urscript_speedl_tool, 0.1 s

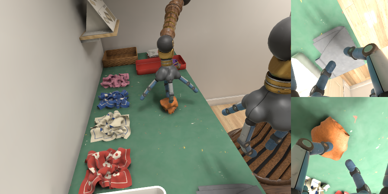R 71 561 882, 1 99 -14, 10 -14 -99, 50, tips 0 -35 179, 146 0 158, 0 35 179, -146 0 157. L 261 406 357, 0 100 0, 95 0 31, 35, tips 0 27 179, 146 0 157, 0 -27 179, -146 0 158. Base. Camera 644, -5 52 85, 99 10 0

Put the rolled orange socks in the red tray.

speedl(in_tool([0.000, -0.046, -0.028, 0.00, 0.00, 0.00]), a=5) # right
rq_move(172) # right
set_thumb([0.000, -0.060, 0.000]) # right
set_index([0.000, 0.000, 0.000]) # right
set_middle([0.000, 0.060, 0.000]) # right
set_ring([0.000, 0.000, 0.000]) # right
speedl(in_tool([0.000, 0.000, 0.000, 0.00, 0.00, 0.00]), a=5) # left
rq_move(209) # left
set_thumb([0.000, 0.000, 0.000]) # left
set_index([0.000, 0.000, 0.000]) # left
set_middle([0.000, 0.000, 0.000]) # left
set_ring([0.000, 0.000, 0.000]) # left
set_base([0.000, 0.000, 0.00])
